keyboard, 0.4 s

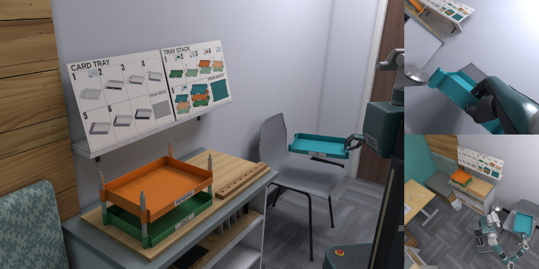R 891 872 2003, -61 78 14, -76 -63 16, 3, tips 16 37 124, 21 58 125, 4 51 124, -12 51 122, -28 55 109. Base. Camera 1566, 0 36 93, 100 0 0

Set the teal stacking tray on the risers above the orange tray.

> d39 r75 w2 q1 x3
